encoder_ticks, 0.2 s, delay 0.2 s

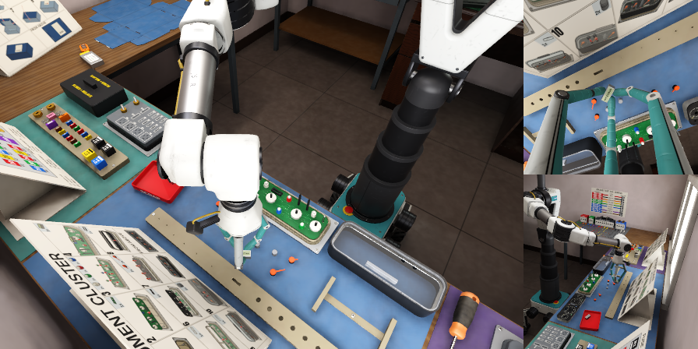R joints 80 30 -95 67 -95 77 2, 626 -134 79, 1 0 -100, -81 -58 0, 12, tips 0 -18 200, 9 6 199, -7 6 199. Torso joints 396. Base. Camera 811 62 684, -49 -38 -79, -62 78 0
2963,2393,967,2811,963,2919,2076,12,0,-18,200,9,6,199,-7,6,199,396,0,0,2048

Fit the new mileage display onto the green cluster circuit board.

2989,2502,926,3019,958,2911,1520,0,0,-12,198,6,2,197,-1,0,197,395,0,0,2048
